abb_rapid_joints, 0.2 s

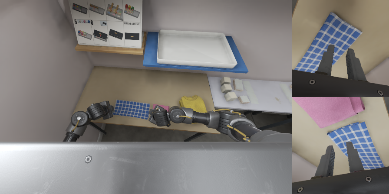R joints 33 23 -84 105 -22 -72 43, 414 -48 885, 48 16 -86, -81 45 -37, 24. L joints -4 20 -12 107 -39 -64 -15, 442 242 880, 46 -11 -88, 86 29 41, 24. Torso joints 941. Base. Head 0 60. Camera 117 0 1620, 50 0 -87, 0 -100 0
T_ROB_R: MoveAbsJ [32.8,22.9,-83.7,104.5,-21.8,-71.6,43.3], vmax, fine, tool0;
T_ROB_R: g_MoveTo 23.9;
T_ROB_L: MoveAbsJ [-4.1,20.5,-12.1,107.1,-39.2,-63.6,-15.1], vmax, fine, tool0;
T_ROB_L: g_MoveTo 24.0;
Set_torso [941.1];
Set_base [0.0,0.0,0.0];
Set_head [0.1,60.0];

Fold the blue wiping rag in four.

T_ROB_R: MoveAbsJ [29.6,26.3,-79.3,106.6,-20.8,-69.8,46.7], vmax, fine, tool0;
T_ROB_R: g_MoveTo 29.9;
T_ROB_L: MoveAbsJ [-3.4,16.5,-15.2,106.7,-32.2,-68.2,-13.1], vmax, fine, tool0;
T_ROB_L: g_MoveTo 27.0;
Set_base [0.1,0.0,0.0];
